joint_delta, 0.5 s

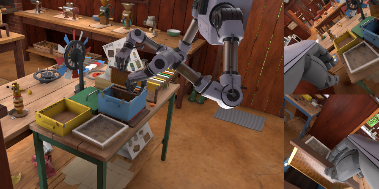R joints 12 1 107 37 -92 -49, 497 -161 328, 6 9 -99, 50 86 11, 12, tips 16 33 124, 22 60 125, 5 60 125, -12 43 56, -28 40 51. L joints -6 36 132 43 -75 -2, 431 299 407, 8 -5 -100, -87 48 -10, 23, tips 15 -28 124, 22 -66 125, 5 -66 125, -11 -40 66, -27 -38 59. Torso joints 788. Base. Camera 482 1402 962, -7 -89 -46, -100 4 8

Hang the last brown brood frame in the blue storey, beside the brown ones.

R491495422489552422488t504528488i499485494m500487494r500500500l500500500 L500501500500500500501t500500500i500500500r500499499l500500500 B500500500
